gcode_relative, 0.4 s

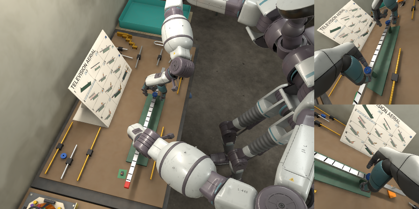R 597 -110 104, 1 1 -100, 90 -44 0, 39, tips 21 17 153, 22 99 155, 9 54 93. L 697 157 103, 0 -1 -100, -41 91 -1, 17, tips 21 -32 153, 23 -85 155, 9 -54 92. Base. Camera 730 688 1119, -11 -58 -80, -99 13 5

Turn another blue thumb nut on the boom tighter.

T1 G91 G1 X-1.9 Y-6.1 Z11.7 A-0.7 B-0.1 C0.0 S39.0
T2 G91 G1 X1.5 Y6.5 Z0.4 A1.2 B0.1 C12.9 S17.3
